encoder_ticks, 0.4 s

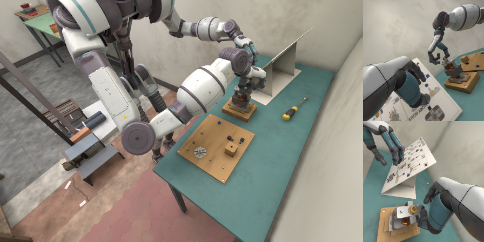R joints 70 18 -64 108 43 -73 20, 608 186 954, 2 4 -100, 57 82 5, 9, tips 24 37 134, 26 79 135, 9 55 93. L joints -15 40 29 126 95 -37 -48, 498 394 958, 53 -31 -79, -67 41 -61, 40, tips 21 -28 153, 30 -89 155, 6 -89 154. Torso joints 507. Base. Camera 802 -479 1524, -48 45 -76, 78 62 -12
2844,2254,1322,3281,2542,1221,2276,9,24,37,134,26,79,135,9,55,93,1880,2502,2382,3477,3131,1624,1500,40,21,-28,153,30,-89,155,6,-89,154,507,0,0,2048

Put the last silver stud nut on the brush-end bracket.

2857,2281,1337,3335,2543,1200,2302,9,24,37,134,26,79,135,9,55,92,1879,2501,2381,3477,3129,1625,1500,41,22,-27,153,30,-88,154,5,-89,154,508,0,0,2048
